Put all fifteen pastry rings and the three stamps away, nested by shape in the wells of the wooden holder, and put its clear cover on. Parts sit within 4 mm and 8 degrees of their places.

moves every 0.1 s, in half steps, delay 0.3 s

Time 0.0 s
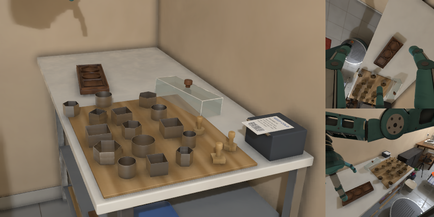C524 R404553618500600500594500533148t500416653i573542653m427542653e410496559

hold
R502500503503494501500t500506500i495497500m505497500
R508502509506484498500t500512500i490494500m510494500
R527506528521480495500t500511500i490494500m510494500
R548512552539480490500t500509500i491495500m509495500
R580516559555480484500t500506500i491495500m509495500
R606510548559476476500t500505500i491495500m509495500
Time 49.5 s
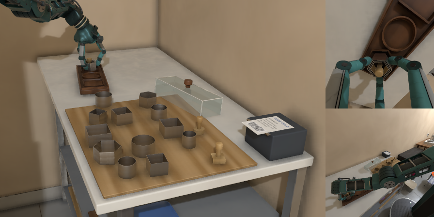C524 R427622635503600506404505474046t500469652i527515652m473516652e397552563

Rt500499500i501500500m499500500
R499498498t500499500m499501500
R500478500t500498500i502501500m498501500
R503454498499502498500t500498500i502501500m498501500
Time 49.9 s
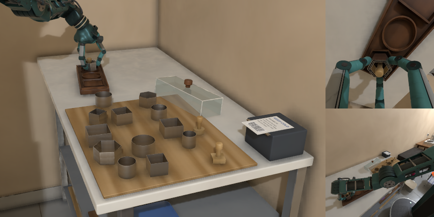C524 R427622635503600506403505474046t500468652i527516652m473516652e397551563

R524436486t500494500i505503500m495503500
R547434470500504500500t500491500i508505500m492504500
R572454453500506500500
R586480441500508500500
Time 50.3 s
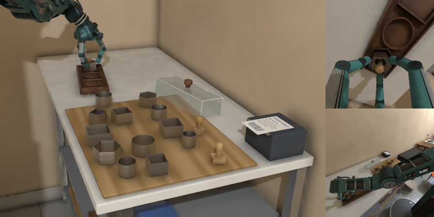C524 R427618635504600506403505475051t500466652i529517652m471517653e397553562

R591496432498508501500
R590500430498508501500
R585500426500510500500
R582500421500510500500
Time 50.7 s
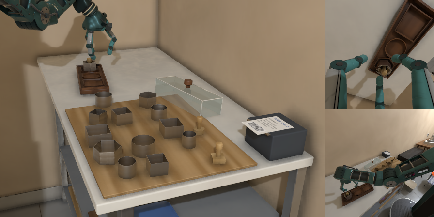C524 R440608626504600506402505479068t500458652i536521652m464521653e403561556

R578500419500508500500
R576500416499508498500
R571500412499508498500
R567500410498508501500
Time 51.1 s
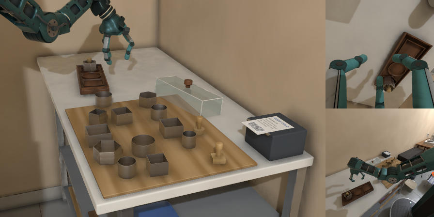C524 R458608611504600506401505485069t500457652i537521652m463521653e411567547

R564500407498508501500
R560500405500508500500
R554502402500510500500
R548504401500510500500
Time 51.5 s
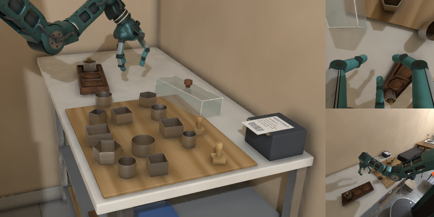C524 R473608593504600506401505490069t500457652i537521652m463521653e417573537

R543514404499508498500
R535526413499506498500
R523534435498506501500
R514534461
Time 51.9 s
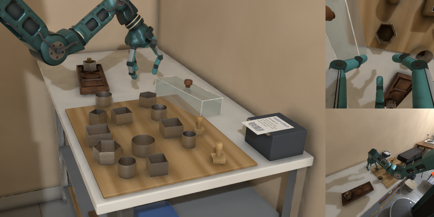C524 R485608572504600506400504497069t500457652i537521652m463521653e421577526

R507524483499502498500
R503512493
hold
hold
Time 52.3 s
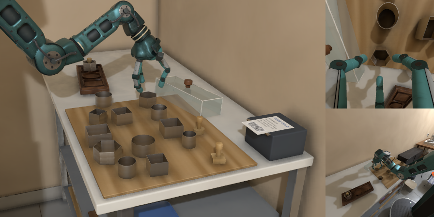C524 R490614558504600505400504501069t500457652i537521652m463521653e421581518

hold
R498524504t500505500i496497500m505497500
R496546505501502502500
R495548503t500505500
